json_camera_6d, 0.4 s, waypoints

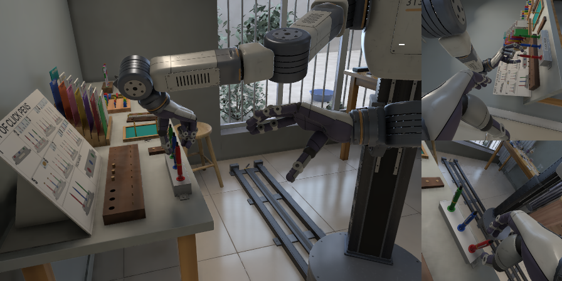R -85 14 796, 4 92 39, 70 -30 65, 40, tips 15 20 124, 24 74 125, 6 75 125, -10 41 64, -22 40 57. L 114 19 572, -81 58 4, 49 72 -49, 96, tips 15 12 123, 21 -106 124, 4 -106 125, -13 -107 122, -28 -104 102. Base. Camera 453, -4 -92 -39
{"right": {"position": [-0.085, 0.014, 0.796], "rotation": [-0.712, -0.252, 0.655, 0.701, -0.303, 0.646], "gripper": 0.040, "thumb": [0.015, 0.020, 0.124], "index": [0.024, 0.074, 0.125], "middle": [0.006, 0.075, 0.125], "ring": [-0.010, 0.041, 0.064], "little": [-0.022, 0.040, 0.057]}, "left": {"position": [0.114, 0.019, 0.572], "rotation": [0.315, 0.383, 0.868, 0.488, 0.719, -0.494], "gripper": 0.096, "thumb": [0.015, 0.012, 0.123], "index": [0.021, -0.106, 0.124], "middle": [0.004, -0.106, 0.125], "ring": [-0.013, -0.107, 0.122], "little": [-0.028, -0.104, 0.102]}, "base": [0.000, 0.000, 0.000]}

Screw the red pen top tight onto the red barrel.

{"right": {"position": [-0.085, -0.009, 0.787], "rotation": [-0.982, -0.039, 0.185, 0.186, -0.390, 0.902], "gripper": 0.040, "thumb": [0.015, 0.020, 0.124], "index": [0.024, 0.075, 0.125], "middle": [0.006, 0.074, 0.125], "ring": [-0.010, 0.040, 0.066], "little": [-0.022, 0.040, 0.059]}, "left": {"position": [0.114, 0.019, 0.572], "rotation": [0.315, 0.383, 0.869, 0.488, 0.720, -0.494], "gripper": 0.096, "thumb": [0.015, 0.012, 0.123], "index": [0.021, -0.106, 0.124], "middle": [0.004, -0.106, 0.125], "ring": [-0.013, -0.107, 0.122], "little": [-0.028, -0.104, 0.102]}, "base": [0.000, 0.000, 0.000]}
